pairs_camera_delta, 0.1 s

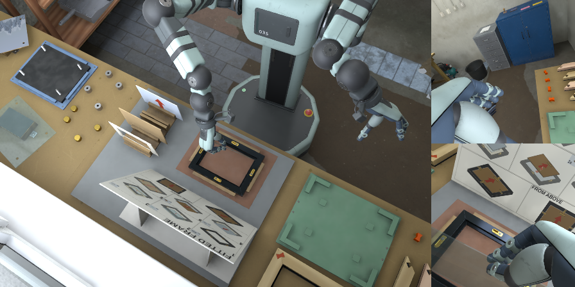R 22 12 1228, 57 27 78, -48 87 6, 0, tips 12 32 104, 20 40 105, 5 42 105, -8 36 47. L 412 -17 939, 6 74 67, -100 4 5, 81, tips 13 10 103, 18 -89 104, 3 -89 105, -11 -90 102. Base. Camera 1265, -6 -39 -92

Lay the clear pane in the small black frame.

R: position x=+0 y=-2 z=+5 rotation rx=-0.3 ry=+0.7 rz=-0.4 thumb thumb_x=+2 thumb_y=+15 thumb_z=-6 index index_x=-1 index_y=-5 index_z=-2 middle middle_x=+0 middle_y=-6 middle_z=-3 ring ring_x=+0 ring_y=+0 ring_z=+0 | L: position x=+0 y=+0 z=+0 rotation rx=-0.1 ry=+0.1 rz=+0.0 | base forward=+0 left=+0 turn_left=+0.0
